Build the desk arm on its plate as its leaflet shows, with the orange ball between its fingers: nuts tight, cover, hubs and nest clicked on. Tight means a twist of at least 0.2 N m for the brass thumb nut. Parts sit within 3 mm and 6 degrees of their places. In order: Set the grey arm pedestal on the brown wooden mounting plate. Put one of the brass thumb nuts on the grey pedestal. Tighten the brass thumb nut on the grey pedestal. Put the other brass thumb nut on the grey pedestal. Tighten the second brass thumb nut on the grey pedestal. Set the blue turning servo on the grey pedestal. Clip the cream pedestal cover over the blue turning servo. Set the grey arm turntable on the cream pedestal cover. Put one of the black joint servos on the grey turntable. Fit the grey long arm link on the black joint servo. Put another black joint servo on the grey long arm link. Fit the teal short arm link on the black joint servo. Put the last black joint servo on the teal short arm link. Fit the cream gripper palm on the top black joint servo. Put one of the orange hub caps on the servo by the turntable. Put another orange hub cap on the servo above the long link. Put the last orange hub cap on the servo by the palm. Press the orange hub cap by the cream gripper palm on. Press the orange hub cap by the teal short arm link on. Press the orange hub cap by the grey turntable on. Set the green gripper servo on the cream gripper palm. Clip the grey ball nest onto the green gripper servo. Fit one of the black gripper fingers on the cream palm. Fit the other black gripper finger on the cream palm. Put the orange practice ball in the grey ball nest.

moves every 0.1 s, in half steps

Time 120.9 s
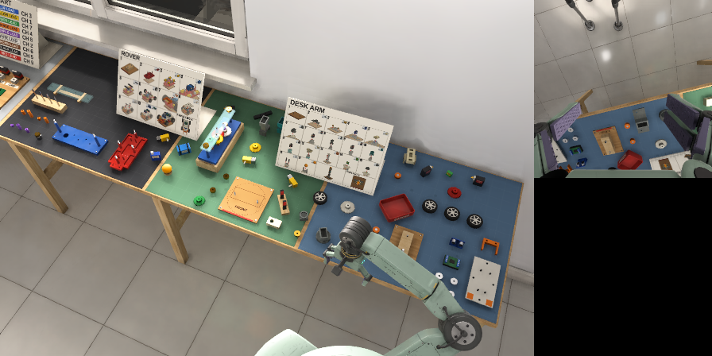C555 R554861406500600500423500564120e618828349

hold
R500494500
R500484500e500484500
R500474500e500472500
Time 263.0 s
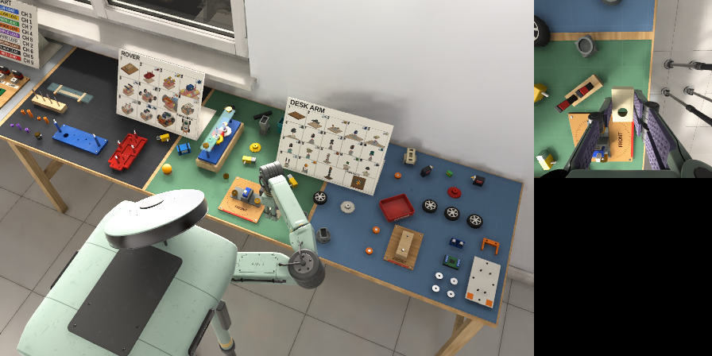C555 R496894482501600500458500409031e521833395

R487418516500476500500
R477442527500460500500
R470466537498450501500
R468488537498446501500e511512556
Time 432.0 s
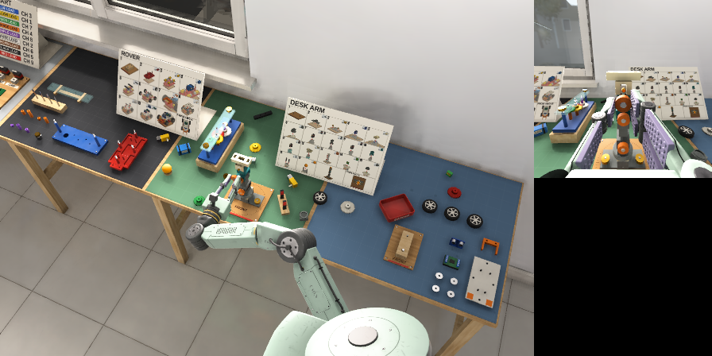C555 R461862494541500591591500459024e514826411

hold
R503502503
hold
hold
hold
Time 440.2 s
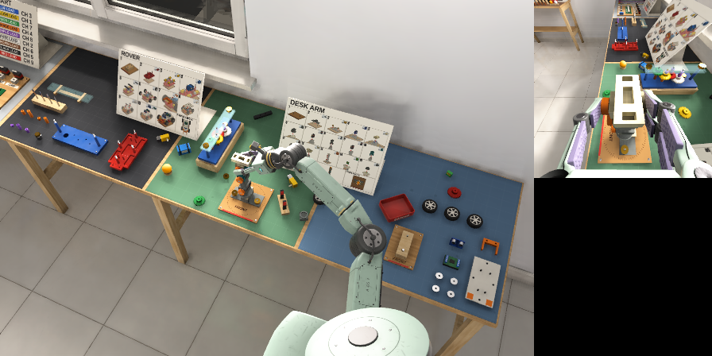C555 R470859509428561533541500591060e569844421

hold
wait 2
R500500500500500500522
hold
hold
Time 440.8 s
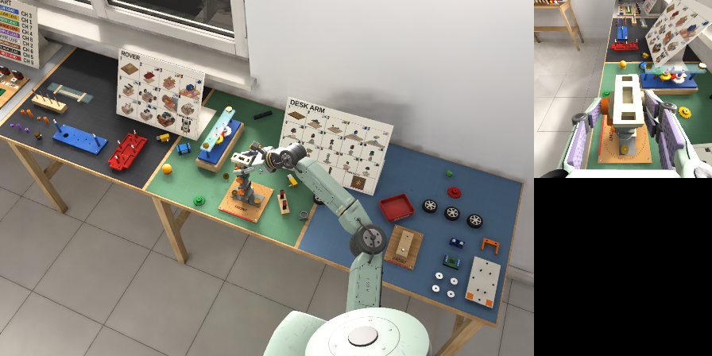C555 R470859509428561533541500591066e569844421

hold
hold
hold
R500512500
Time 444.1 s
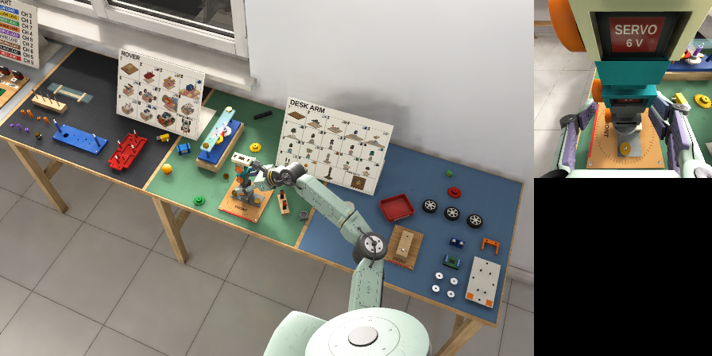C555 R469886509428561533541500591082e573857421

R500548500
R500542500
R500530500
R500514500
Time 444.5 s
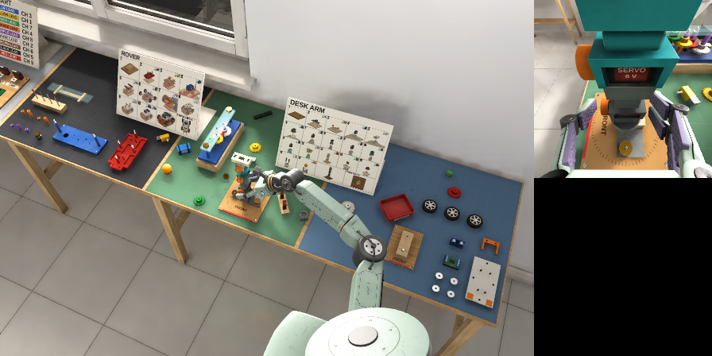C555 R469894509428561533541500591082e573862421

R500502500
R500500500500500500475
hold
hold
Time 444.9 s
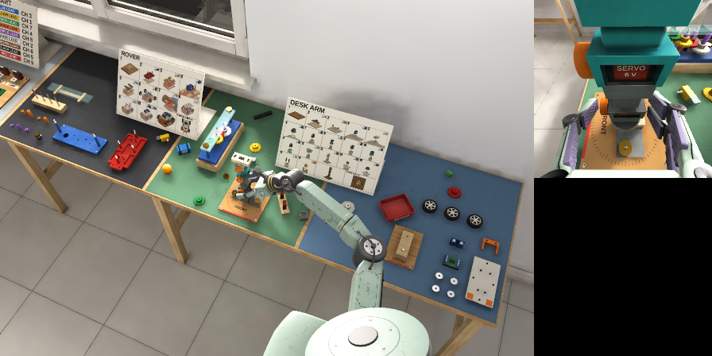C555 R470894509428561533541500591075e573862421

hold
hold
hold
hold
hold
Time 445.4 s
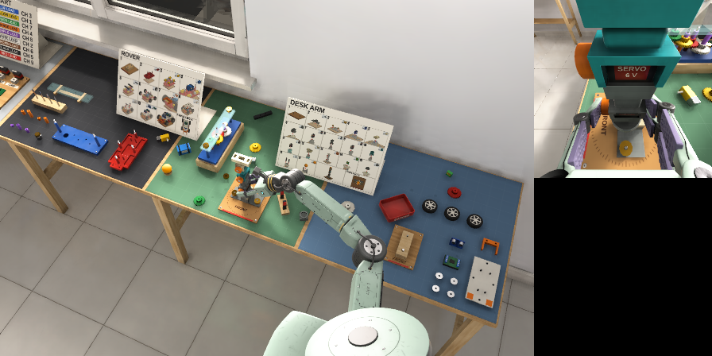C555 R469894509428561532541500591060e573862421

R502500499500500500518
hold
hold
hold
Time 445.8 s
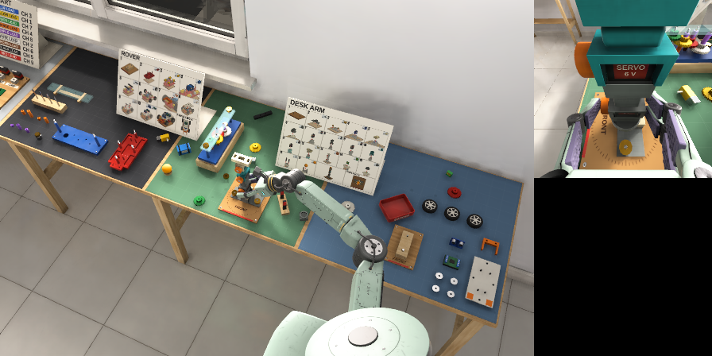C555 R470894509428561533541500591075e573862421

R498500501
hold
hold
hold
R520484491
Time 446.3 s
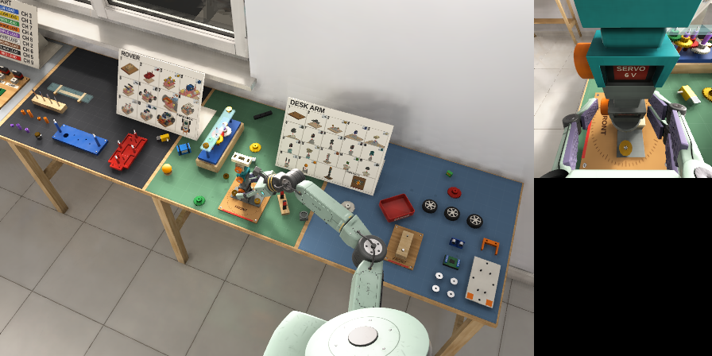C555 R469894509428561532541500591078e573862421

R540468481499500498497
R560460468498502496500
R572464454498502494495
R579474447495502489500
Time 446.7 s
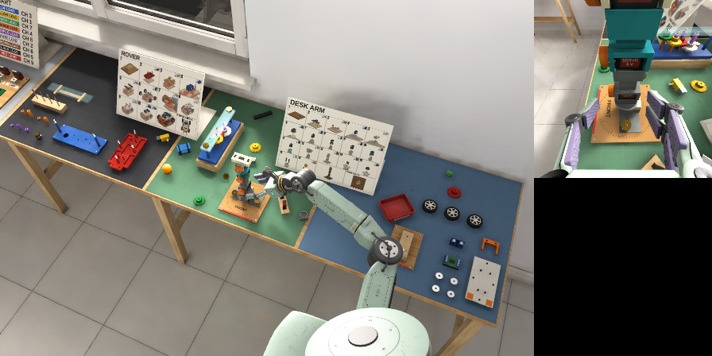C555 R482887502430563533543500590072e586857416

R583484439492502486494
R584488436492504486500
R584490436492504486493
R584490436491504484500
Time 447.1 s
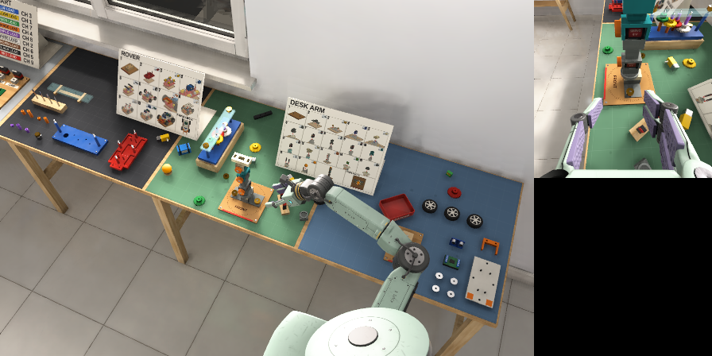C555 R500884488438571532546500589062e603849407

R582488437491504484492
R584484438491504484500
R583482439489504485491
R584480438489506485500
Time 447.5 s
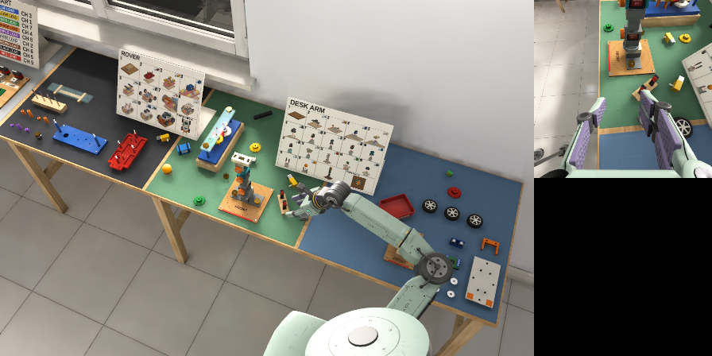C555 R518880475448580530549499587051e615841394

R583476441490506487489
R583470445490508487500
R586466446489510485488
R587468448489508485500
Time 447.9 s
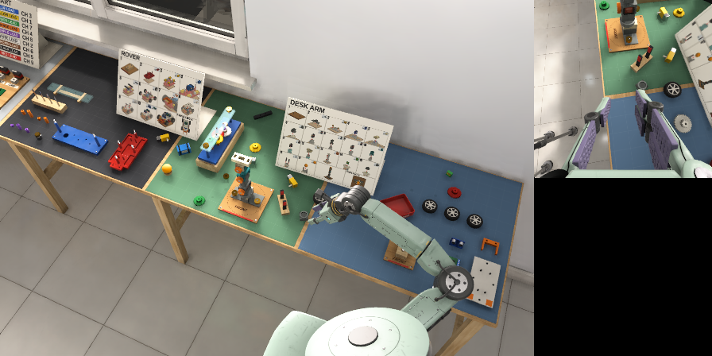C555 R536874462458586528555500583037e624833380

R586472452489508485493
R591482453487506484500
R593492452487504484500
R598502454487504484500
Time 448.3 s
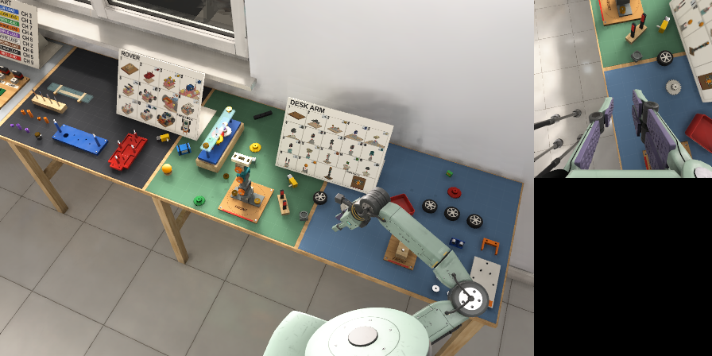C555 R556870452469592523559500581030e629828367

R598506454487504484500
R597512457487502484500
R597516457487500484500
R595520457487500484500
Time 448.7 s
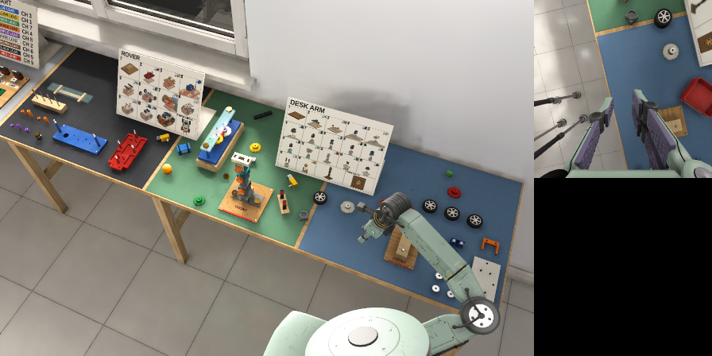C555 R577873442481597515561500579030e633827355

R595520457488502481500
R597520457488502481500
R597520457487500484500
R594520460487500484500
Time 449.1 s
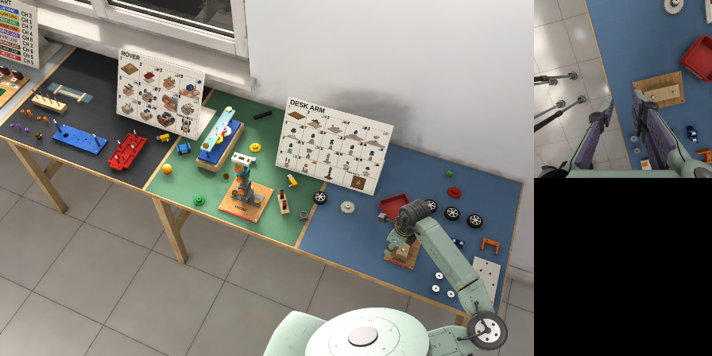C555 R598877432493600506561500579030e635826345

R596520459487502484500
R593520458487502484500
R588518461489500485500
R571514468490500487500
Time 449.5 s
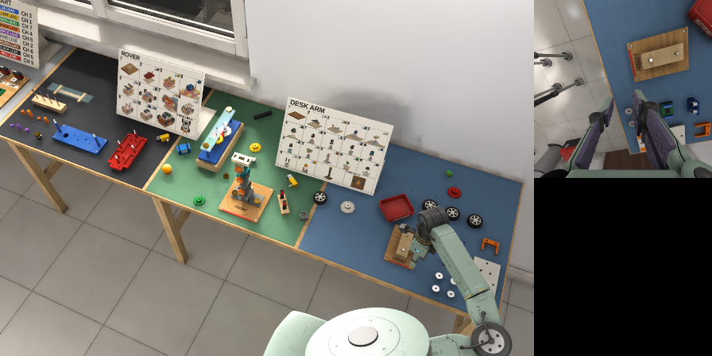C555 R618881424504600497562500578030e635826338

R553510477493500490500
R529506487
R509502496498500496500
R500500500
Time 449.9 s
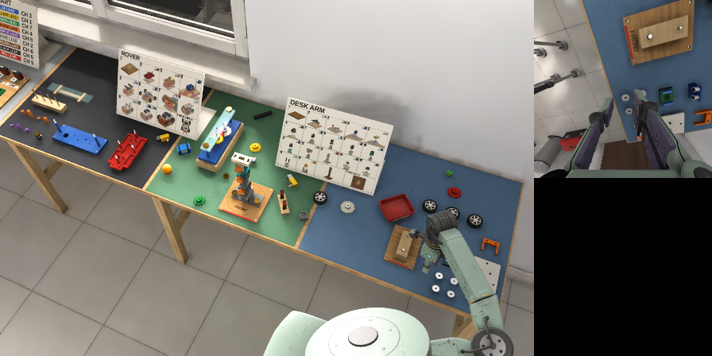C555 R625883420508599494562500578030e635826335

hold
B501500500
B507501500
B517503500
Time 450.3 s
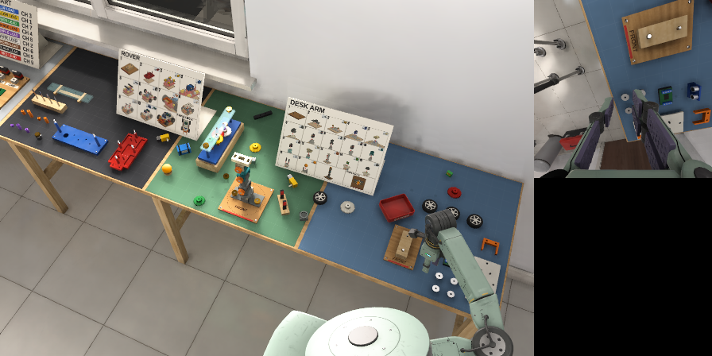C555 R625882421509599494562499578030e636825336

B529506500
B540508500
B550509500
B556510500
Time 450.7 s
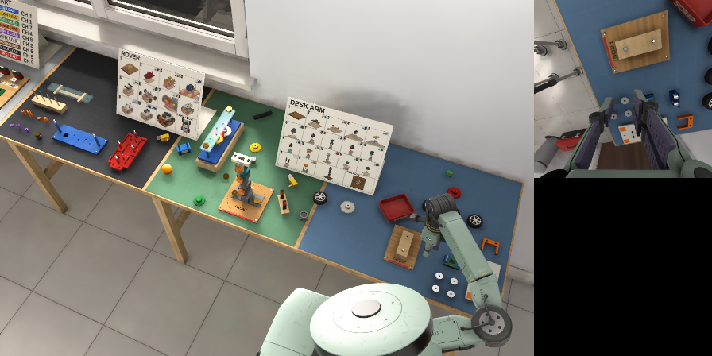C555 R629882437509599494562499578030e639825353

B560511500
B563512500
B563511500
B560511500
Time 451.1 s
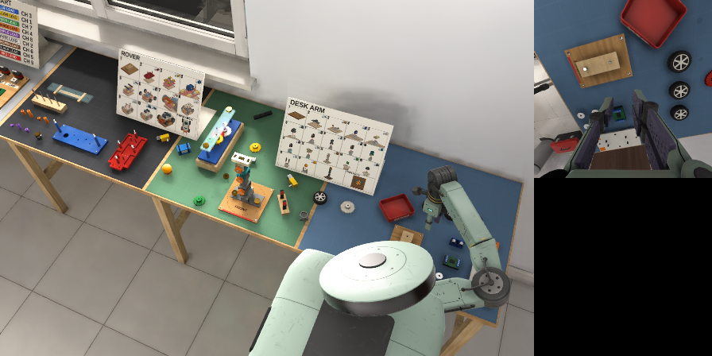C555 R635883464509599493562500578030e646825379

B553510500
B544508500
B536506500
B524504500
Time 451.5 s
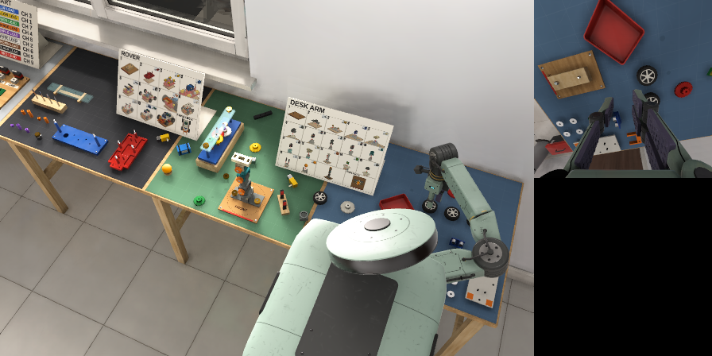C555 R641883485509599493562500578030e651825400

B512502500
hold
hold
hold
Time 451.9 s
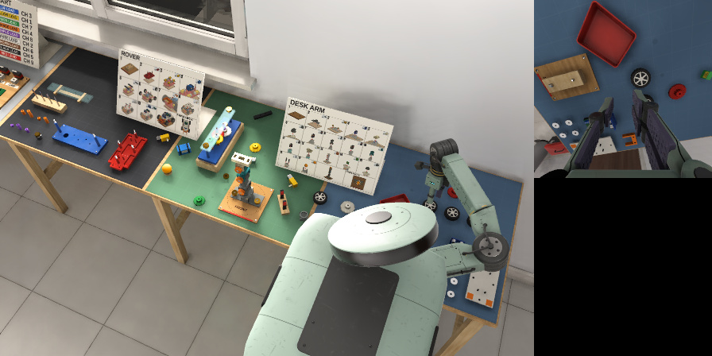C555 R641883487509599493562500578030e652825402

hold
R502500504
R516498522501502502500
R532498545501504502500
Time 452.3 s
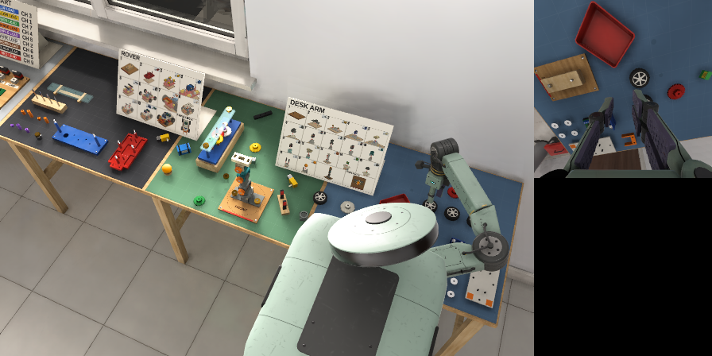C555 R642882489508599494563500578030e652826404

R548496567503506503500
R556492581507508506500
R560488585508508509500
R561488583511508511500
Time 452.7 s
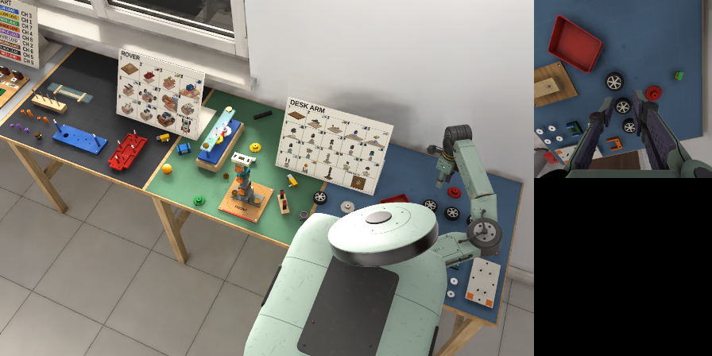C555 R654881505503600496567501574030e651829418

R557486573517506514500
R553486564520506516500
R550504566513508510500
R552528576504508500500
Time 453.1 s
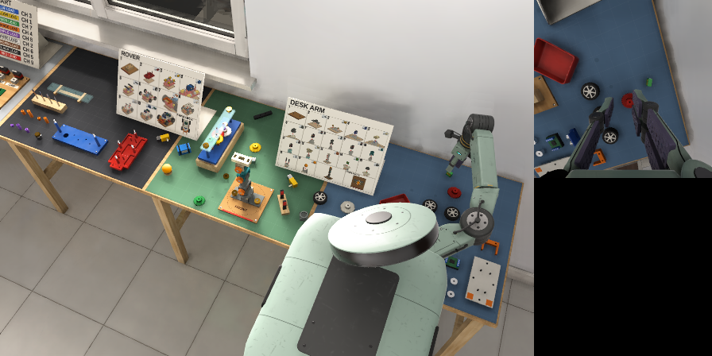C555 R666879520492599507571501571030e649834430

R545554574494508492500
R539570566490508487500
R527582549493504488500
R520590531496502491500
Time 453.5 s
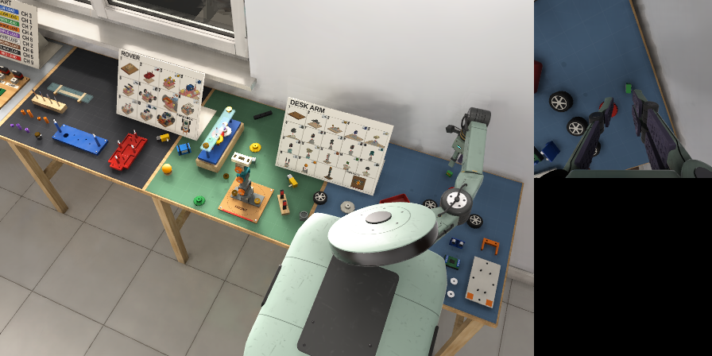C555 R674893534498600501574501567030e640841451

R511582515498502494500
R504560505
R500532500
hold
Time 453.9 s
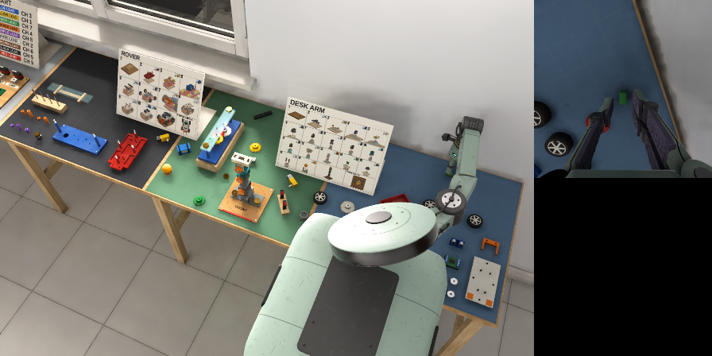C555 R675907536500600500574500567030e640848453

hold
hold
hold
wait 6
R500514500500502500500
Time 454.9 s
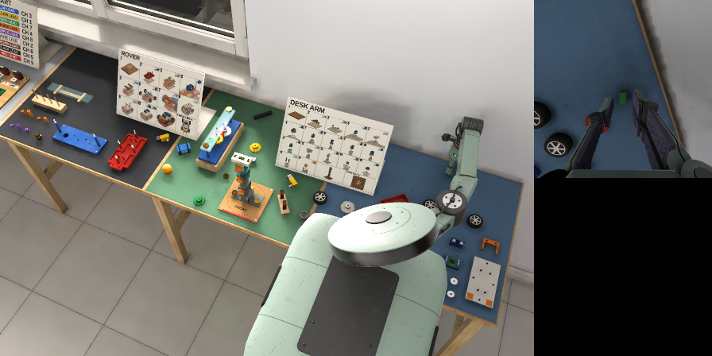C555 R675906536500600500574500567030e640848453

R500528500
R502532499500502500500
R500526500
R500514500
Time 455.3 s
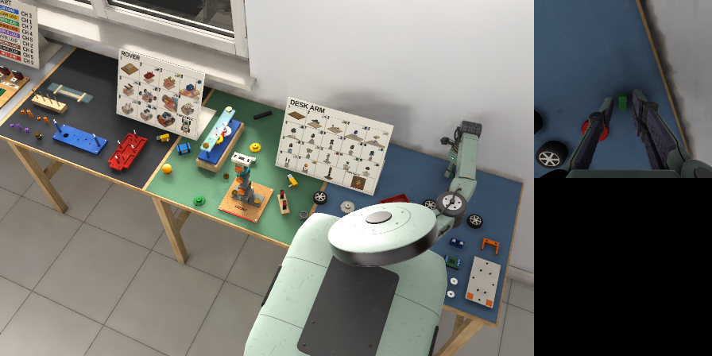C555 R675912536500600500575500566030e640850453

hold
hold
R500500500500500500470
hold
hold
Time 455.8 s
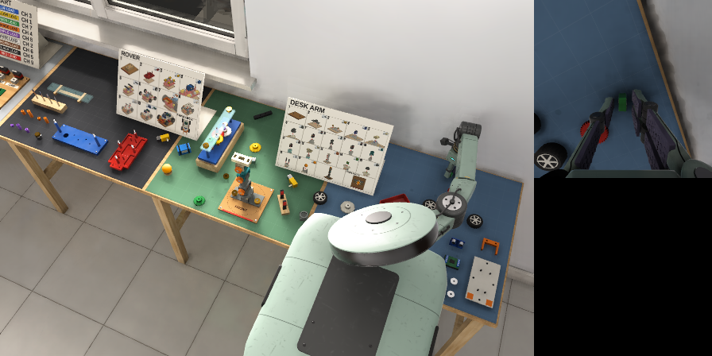C555 R675913536500600500575500566026e640851452

hold
hold
hold
hold
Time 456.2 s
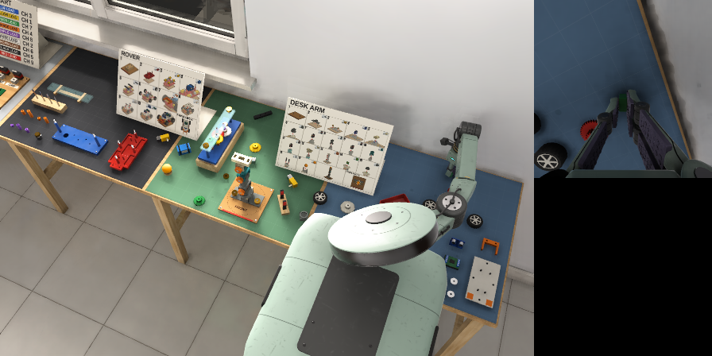C555 R675913536500600500575500566012e640851452

hold
hold
hold
hold
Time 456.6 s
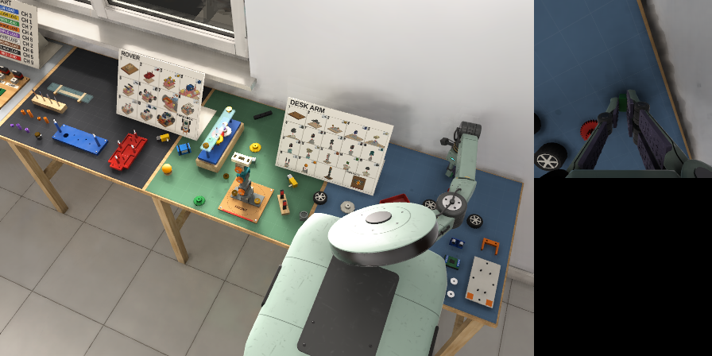C555 R675913536500600500575500566011e640851452

hold
R500474500
R497446499
R495420493503502501500
